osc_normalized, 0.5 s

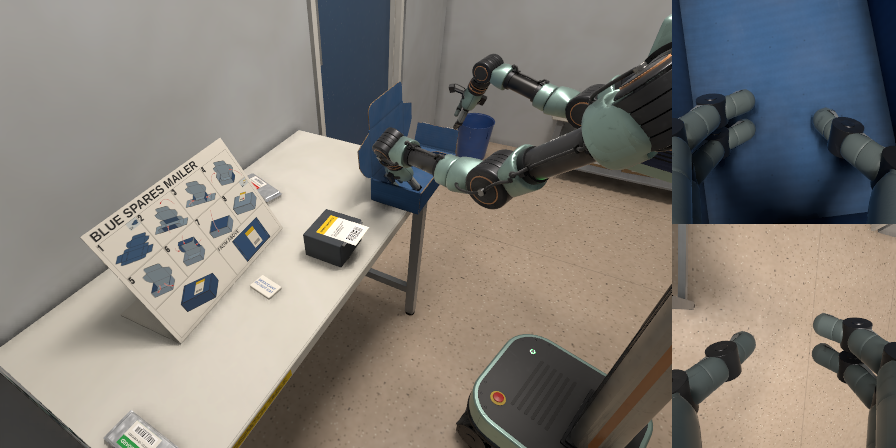R 690 -332 86, 41 -16 -90, 35 -88 32, 40, tips 0 -29 146, 12 28 147, -12 28 146. L 624 44 23, 11 -49 -86, -99 -4 -11, 40, tips 0 29 145, 12 -28 147, -12 -28 147. Base. Camera 2 881 750, 58 -50 -64, -69 -72 -6

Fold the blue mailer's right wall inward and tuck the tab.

[-0.012, 0.298, 0.147, 0.450, 0.150, -0.163, 0.36, 0.000, 0.000, 0.000, 0.000, 0.000, 0.000, 0.000, 0.000, 0.000, 0.000, 0.000, 0.000, 0.000, 0.000, 0.000, 0.34, 0.000, 0.000, 0.000, 0.000, 0.000, 0.000, 0.000, 0.000, 0.000, 0.000, 0.000, 0.000]
